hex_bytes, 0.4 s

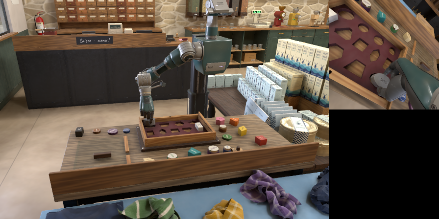R -80 635 1313, -4 98 21, 21 22 -95, 19, tips 15 23 124, 14 70 125, 7 45 63, -10 42 56, -22 42 51. Base. Camera 699, 0 40 92, 100 -1 0

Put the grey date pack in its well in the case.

7FA80F813800800800F51800800800800800800800800800800800800800800800800800800
